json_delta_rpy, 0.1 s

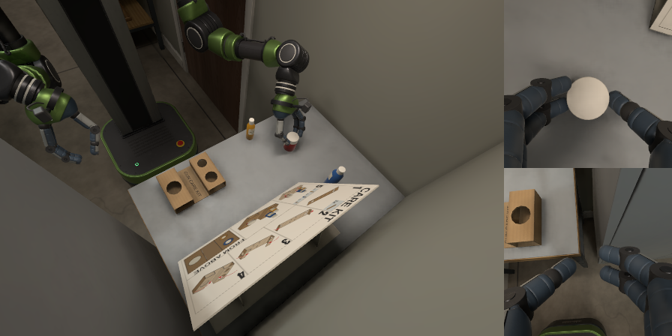R 545 -187 162, 59 0 -81, 0 -100 0, 22, tips 0 -20 146, 12 19 146, -12 19 146. L 732 350 61, 49 10 -86, 20 -98 0, 34, tips 0 27 145, 12 -24 147, -12 -25 147. Base. Camera 1004 -68 687, -35 34 -88, 57 81 9

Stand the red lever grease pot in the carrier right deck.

{"right": {"grip": 0.18}, "left": {"position": {"x": 0.4, "y": -0.3, "z": 1.8}, "grip": 0.14, "middle": {"middle_x": 0.0, "middle_y": 0.9, "middle_z": 0.5}}}
